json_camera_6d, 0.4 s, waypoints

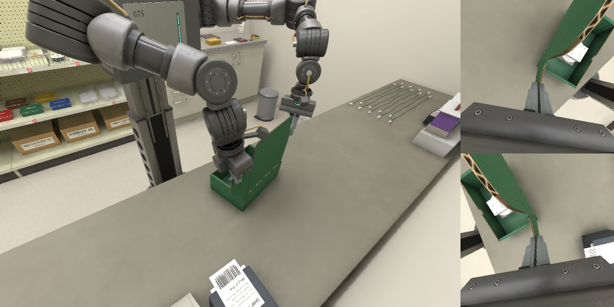R 18 68 574, 14 66 74, 55 57 -61, 2. L 218 -81 757, -13 86 49, -91 -30 28, 2. Camera 630, 4 -75 -66
{"right": {"position": [0.018, 0.068, 0.574], "rotation": [0.825, -0.492, 0.277, 0.546, 0.571, -0.613], "gripper": 0.002}, "left": {"position": [0.218, -0.081, 0.757], "rotation": [-0.388, 0.413, -0.824, -0.912, -0.299, 0.279], "gripper": 0.002}}

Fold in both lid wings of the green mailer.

{"right": {"position": [0.009, 0.050, 0.593], "rotation": [0.984, -0.150, -0.099, 0.025, 0.663, -0.748], "gripper": 0.000}, "left": {"position": [0.191, -0.084, 0.758], "rotation": [0.144, 0.480, -0.865, -0.990, 0.062, -0.130], "gripper": 0.000}}
